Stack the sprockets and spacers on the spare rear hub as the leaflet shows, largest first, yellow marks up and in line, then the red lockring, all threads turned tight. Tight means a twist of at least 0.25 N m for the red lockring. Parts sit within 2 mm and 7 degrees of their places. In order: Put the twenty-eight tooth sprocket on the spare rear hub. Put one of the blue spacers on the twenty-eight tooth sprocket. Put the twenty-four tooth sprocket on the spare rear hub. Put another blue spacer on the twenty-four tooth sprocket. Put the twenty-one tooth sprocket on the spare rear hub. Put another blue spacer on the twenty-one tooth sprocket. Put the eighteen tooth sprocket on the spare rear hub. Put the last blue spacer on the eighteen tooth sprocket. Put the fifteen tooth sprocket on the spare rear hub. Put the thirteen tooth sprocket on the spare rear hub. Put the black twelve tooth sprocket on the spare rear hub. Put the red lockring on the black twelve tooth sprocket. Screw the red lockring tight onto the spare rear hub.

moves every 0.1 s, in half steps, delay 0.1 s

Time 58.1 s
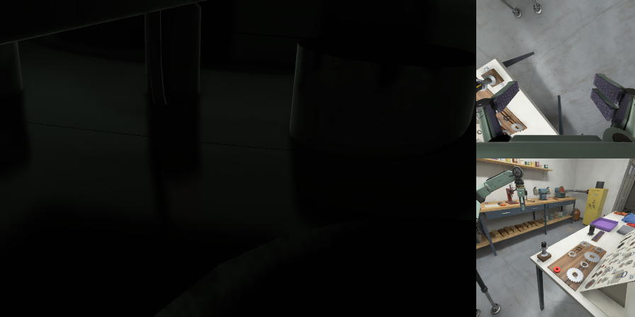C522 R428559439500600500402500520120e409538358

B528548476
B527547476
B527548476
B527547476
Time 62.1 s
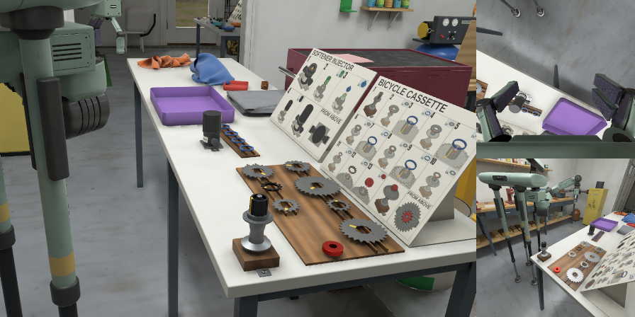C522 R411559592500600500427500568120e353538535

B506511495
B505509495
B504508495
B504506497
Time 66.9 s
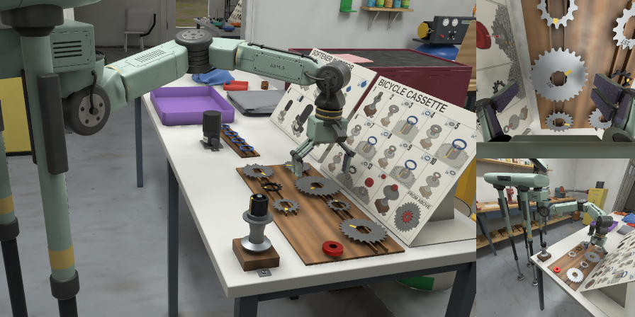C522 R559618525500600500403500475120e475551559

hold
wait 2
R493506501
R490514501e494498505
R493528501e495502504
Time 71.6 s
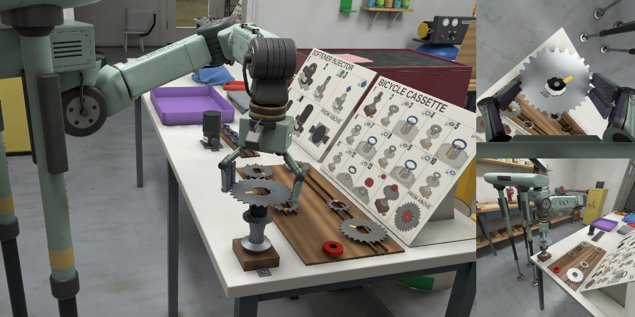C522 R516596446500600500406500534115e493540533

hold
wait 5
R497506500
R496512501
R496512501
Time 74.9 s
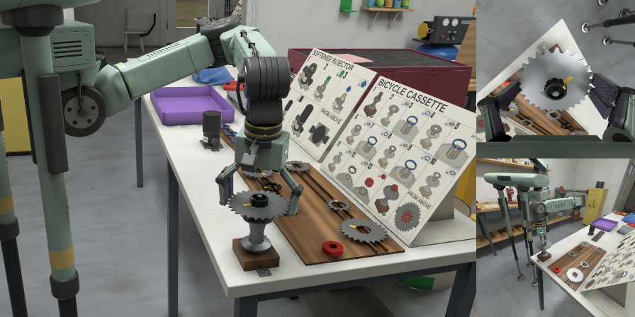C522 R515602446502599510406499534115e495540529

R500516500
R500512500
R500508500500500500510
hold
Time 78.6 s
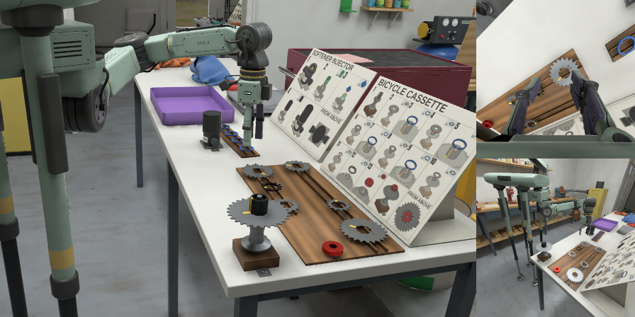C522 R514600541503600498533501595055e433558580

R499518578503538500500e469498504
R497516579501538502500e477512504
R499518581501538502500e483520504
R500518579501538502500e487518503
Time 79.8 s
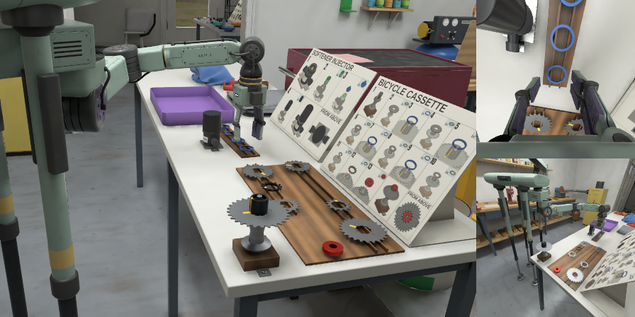C522 R513615585500600499588500547055e424566581

R500510500
hold
hold
R500500500
hold
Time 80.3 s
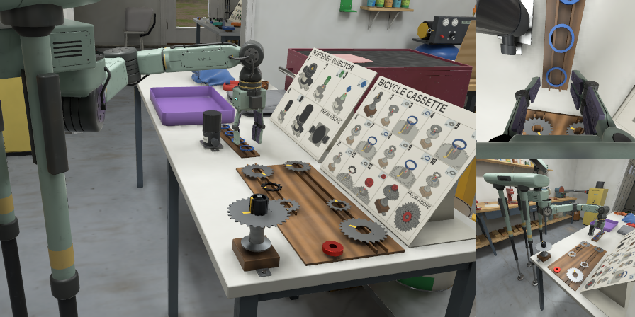C522 R513617585500600500589500546055e423568582

hold
R500510500
R501518502
R501524502
R500520500
R500514500
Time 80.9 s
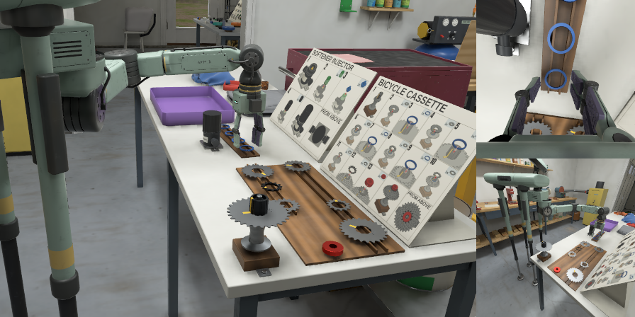C522 R513620585500600500589500546055e423569582

R500506500
hold
R500502500500500500481
R500500500
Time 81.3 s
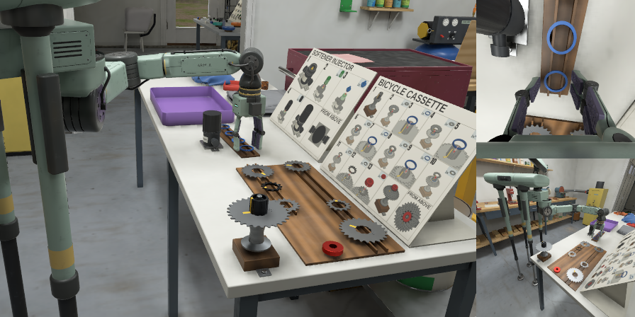C522 R513622585500600500589500546055e423571582

hold
hold
hold
hold
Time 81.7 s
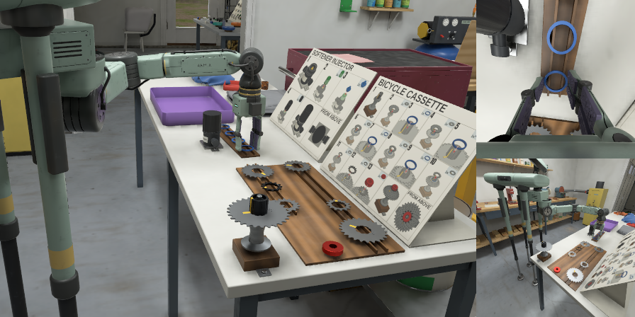C522 R513622585500600500589500546041e423571582

R500500500500500500494
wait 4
R500490500
R500476497
R501460483501508502500e504474499
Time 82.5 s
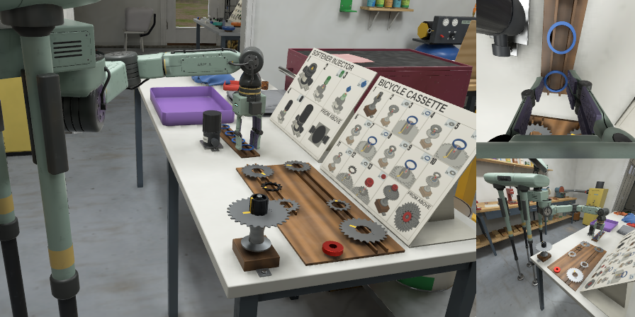C522 R513621585500600500589500546041e423570582

R501450465501518502500e507468499
R500452442500528500500e509474498
R501460422498534501500e511482498
R499472413498536501500e514490498
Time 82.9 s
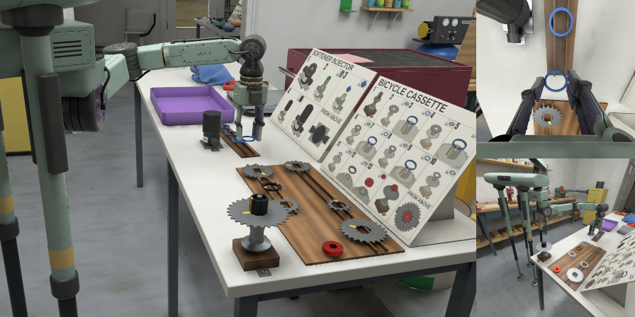C522 R514612578500600501594500535041e424565581

R502474408498538501500e514484498
R501480406498538501500e516460494
R501478406498538501500e518454493
R501478409497536500500e523472493
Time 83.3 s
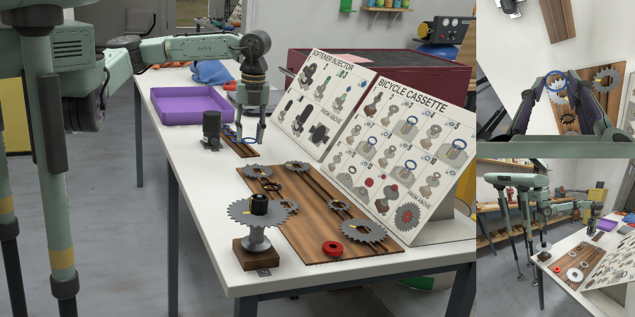C522 R514606557500600501600500505041e428560581

R502478408497538500500
R501480409500538500500
R501480406500538500500
R501478409498536501500e543484489
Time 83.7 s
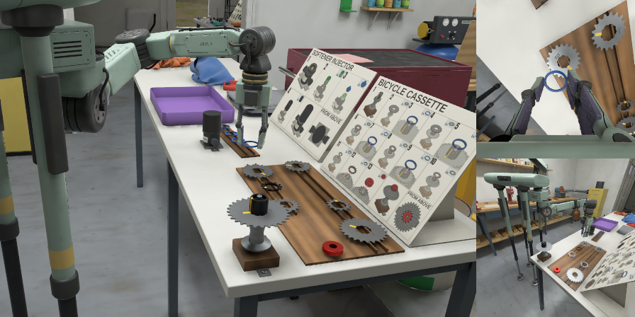C522 R514601537500600501597500478041e434555579

R501478409498536501500
R501478409498536501500
R501480409498538501500
R502478408499538498500
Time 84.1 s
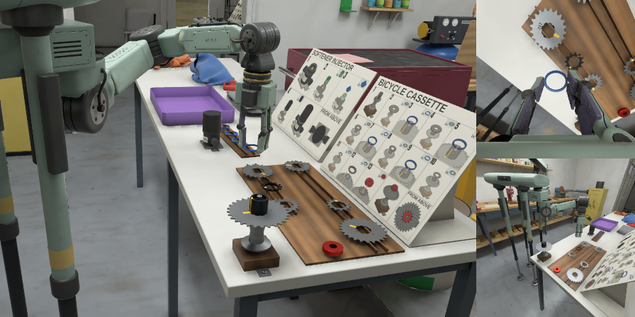C522 R514597518499600500588501453041e445552576

R502478408499538498500e562484470
R499478408498536501500e562478465
R499478408498536501500
R502480408500536500500
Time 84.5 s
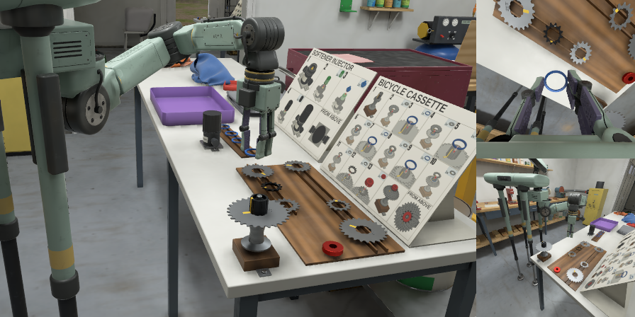C522 R514592498499600500572501430041e458549569

R502480411499538498500
R501482409499538498500e563484448
R501484406498536501500e562482443
R501488406498536501500
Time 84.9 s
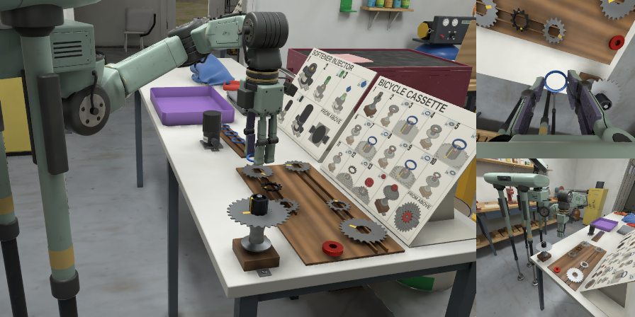C522 R515588482500600500553500415041e473546559

R501490406499538498500
R501494406499538498500
R501500406500536500500e554496429
R500510415500532500500e546498434
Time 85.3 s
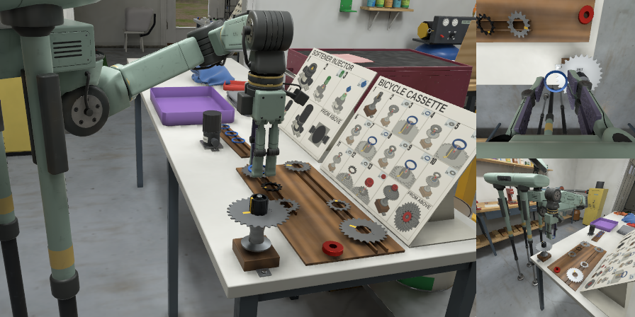C522 R515586459500600500525501403041e486544545

R499518429499528498500e536506447
R499524456497520500500e523514469
R500524482497512500500
R502518496
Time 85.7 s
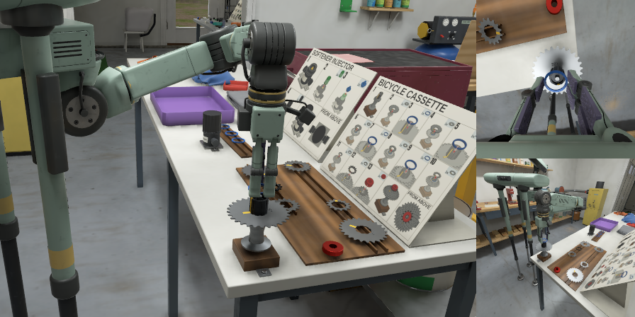C522 R515589447500600501508501400041e494545533

R500512500
hold
hold
R500502500
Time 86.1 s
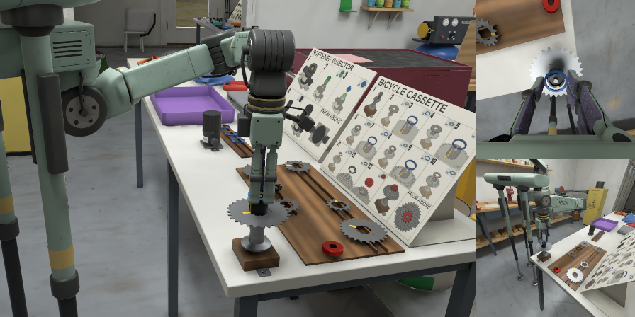C522 R515592446500600500506500400041e495546533

hold
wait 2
R500502500
R500506500
R500512500
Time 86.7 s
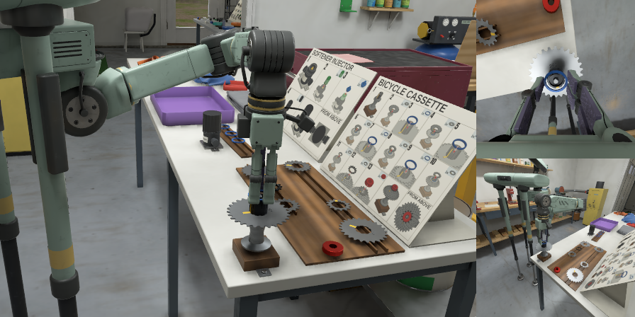C522 R515593446500600500506500400041e495547533

R500516500
R500520500
R500522500
R500520500
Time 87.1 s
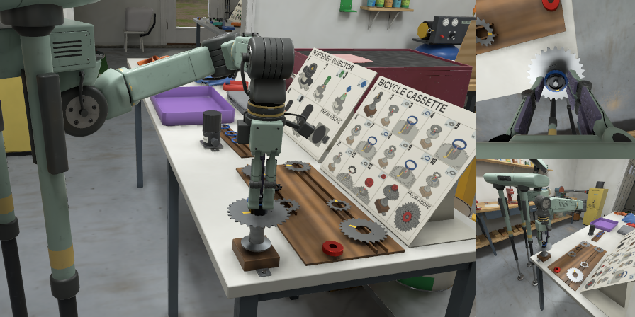C522 R515595446500600500506500400041e495549534

R500518500
R500514500
R500508500500500500510
R500504500500500500509
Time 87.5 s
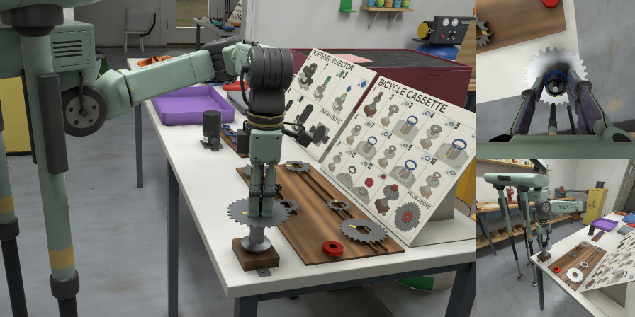C522 R515599446500600500506500400041e496551534

hold
hold
hold
hold
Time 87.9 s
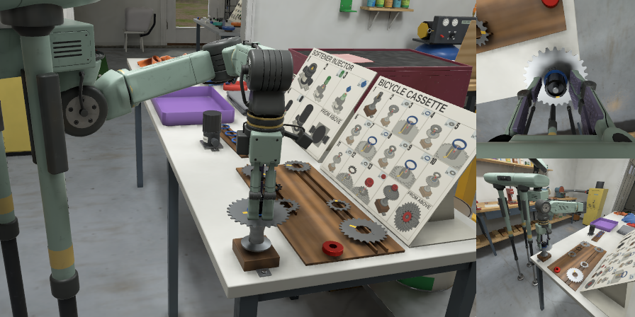C522 R515600446500600500506500400050e496551534

R500488500e496486501
R501474502500502500540
R507456502500508500540
R515444505500518500540
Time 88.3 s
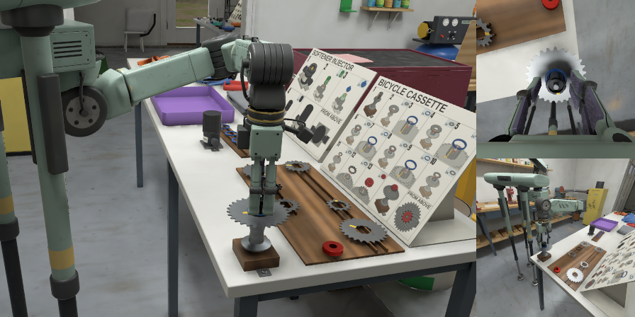C522 R515598446500600500505500400052e495549534

R537446515500526500540
R562458525500532500540e500496497
R583478534500536500537e494486502
R596494541502538499500e494482500
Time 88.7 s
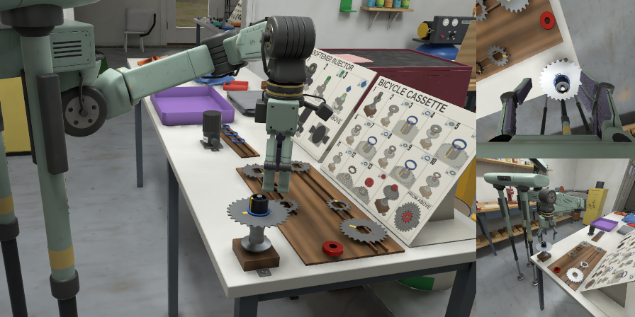C522 R525586450500600499485499401088e495547533

R601508542502536499500e502500496
R599522541502536499500e511518491
R595540539500536500500e515532490
R590552536500536497500e516534488
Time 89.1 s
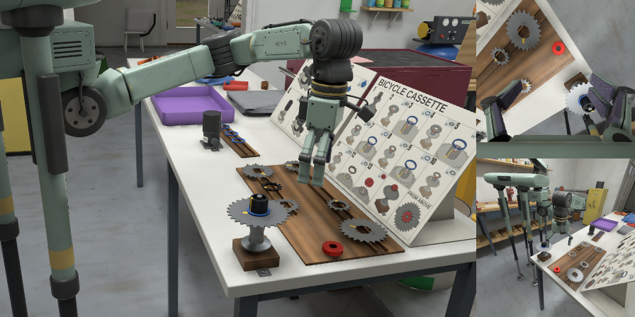C522 R543588458499600500462500408112e496547532

R583566534500538497500e516540488
R577572531500536497500e513544491
R559562522500530497500e516564488
R532536512500516497500e515568490
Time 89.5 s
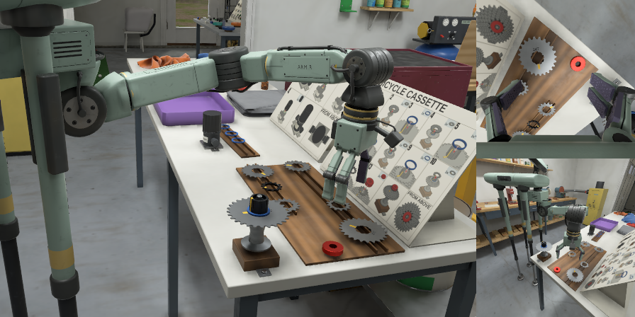C522 R562602466499600500437499423112e499555529

Re506544498
R500502500
hold
hold
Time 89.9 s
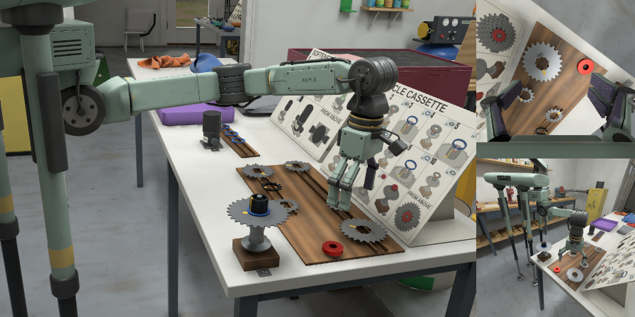C522 R564605467500600500433500426112e501564528

hold
R507506502500494500500
R517516507500488500500
R529530512500482500500
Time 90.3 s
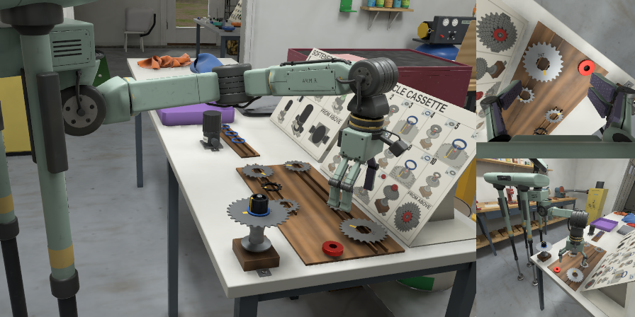C522 R565606468500600500435500424112e501564528

R537542515500480500500
R535550512500480500500
R528554510502482499500
R517544507502488499500
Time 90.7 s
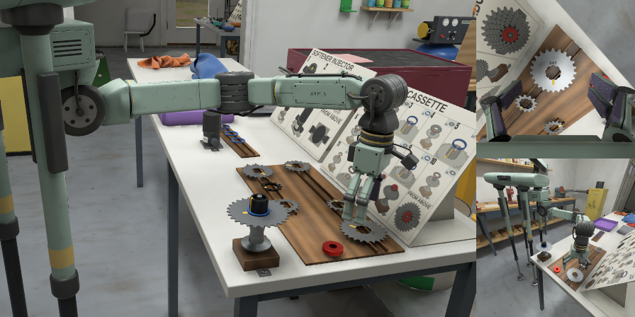C522 R572615470499600500447500415112e502568526

R505530503502494499500
R500516500
R500508500500498500500
R500504500
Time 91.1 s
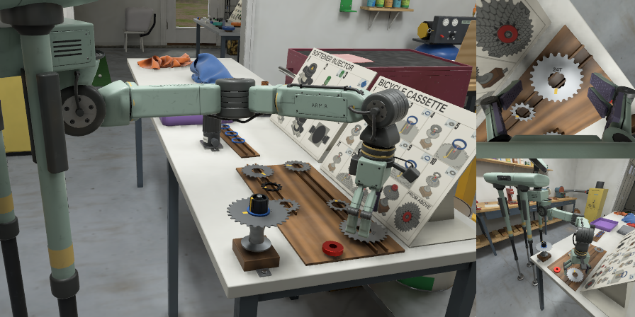C522 R574620471500600501450500413112e503572525

hold
hold
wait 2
R497508500
R496516498
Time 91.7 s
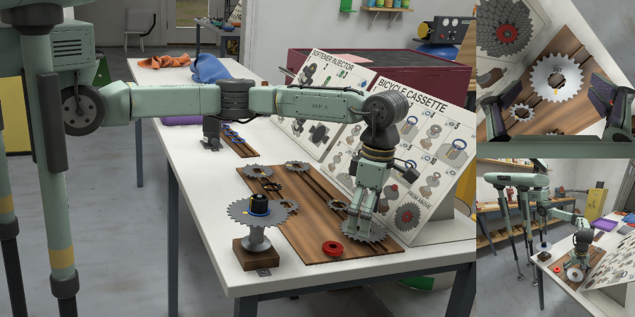C522 R574621471500600500451500413112e503572525

R497520500
R500516500
R500512500
hold
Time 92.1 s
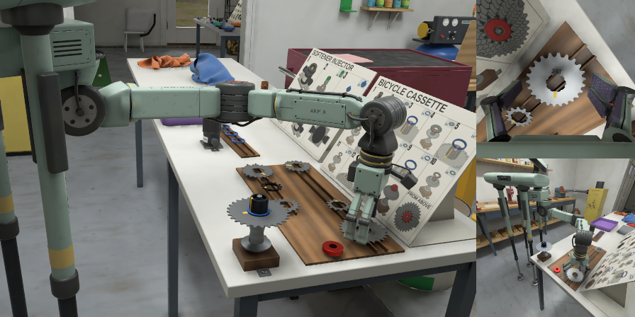C522 R573624471500600501451500413112e502574525

hold
R500500500500500500480
hold
hold
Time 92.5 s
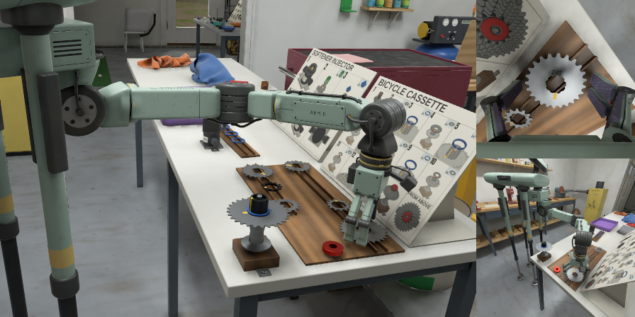C522 R573625471500600501451500413111e502575525

hold
hold
hold
hold
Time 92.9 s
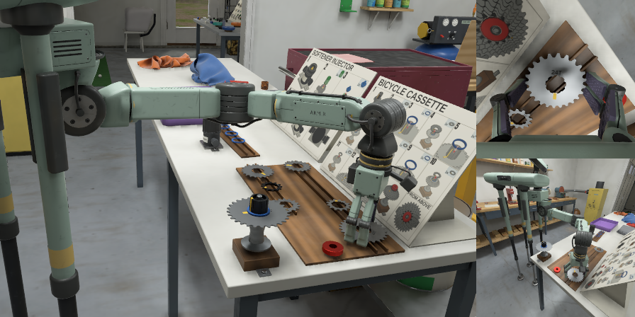C522 R573625471500600501451500413099e502575525

R500500500500500500490
hold
hold
hold
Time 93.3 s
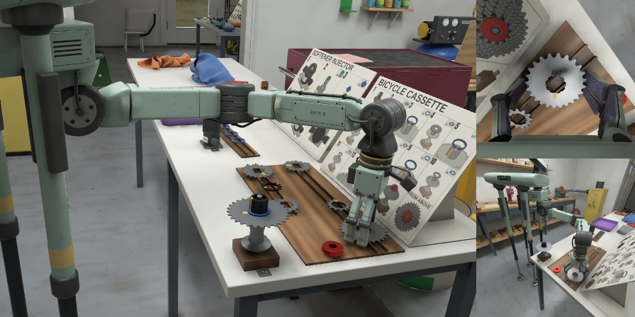C522 R573625471500600501451500413099e502575525

hold
R499488498e498488501
R499474498e501480504
R489452496499492498500e500476506
R476434491500482500500e497470508
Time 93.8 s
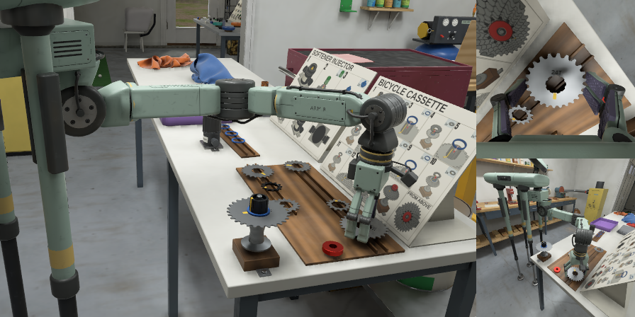C522 R573622471500600500451500413099e502572526

R457420482500472500500e495464512
R439418473500466500500e490448516
R428422470500464500500e483434523
R421424471500464503500e480416517
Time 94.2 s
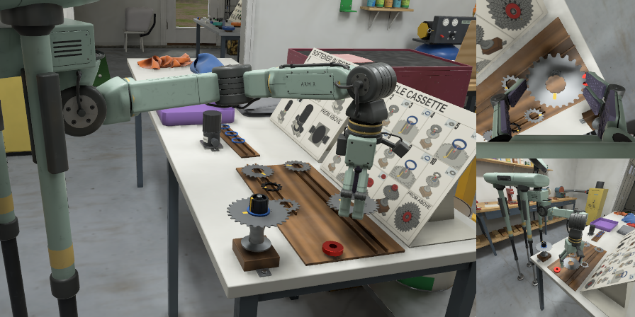C522 R563605466501600500471501404099e501565529

R416432467500464503500e479428516
R412442463500464503500e482452513
R404456459500462503500e485466510
R398470456500462503500e487470509
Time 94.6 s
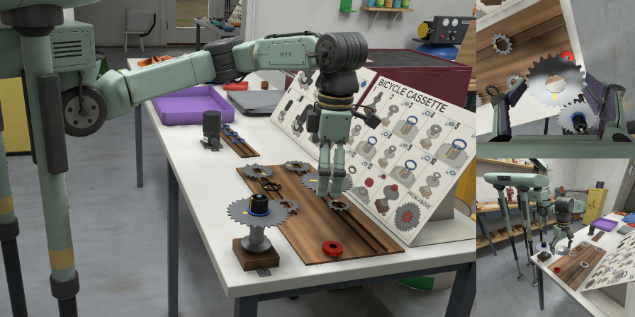C522 R545592459501600500497501400099e497551532

R395486456500462503500e490476506
R399498458498464501500e493480501
R410510464498466501500e494486500
R424516468498470501500e497490497
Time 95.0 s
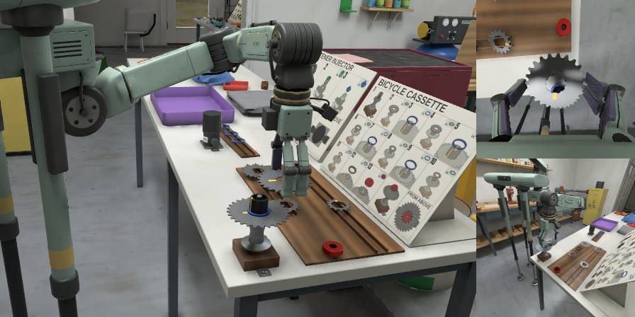C522 R526589451501600501521500402099e494545534

R453520480500482503500e502498496
R478524490500490503500e503506500
R493520498e503510503
R497512500e501506502
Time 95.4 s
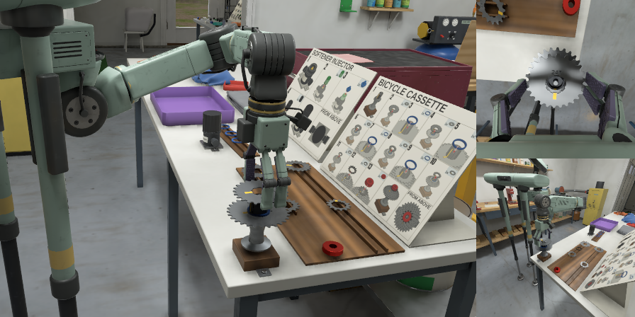C522 R515594446500600501536501407099e494544533

R500506500
hold
hold
hold
hold
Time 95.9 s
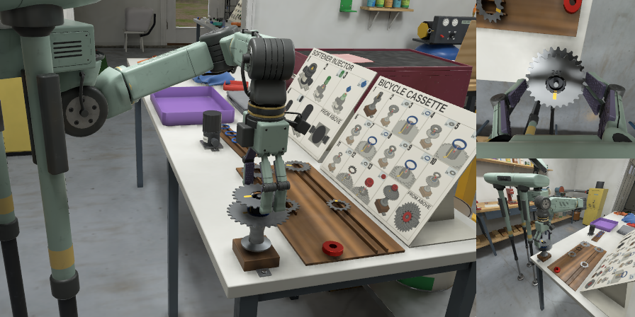C522 R515596446500600500536501407099e494545533

hold
hold
R500500500
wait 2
R500502497
R499504496
R500504497
R500504500
hold
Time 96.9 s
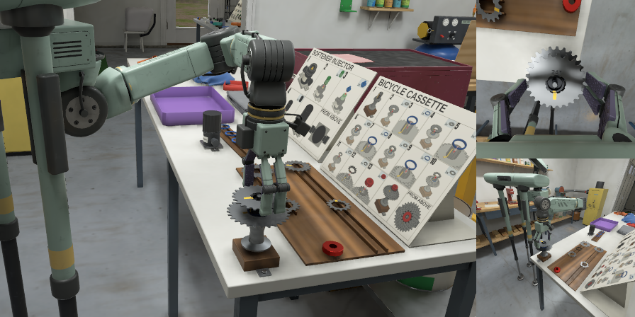C522 R515596446500600501536501407099e495545533

R500504503
R498504504
hold
hold
R502502499
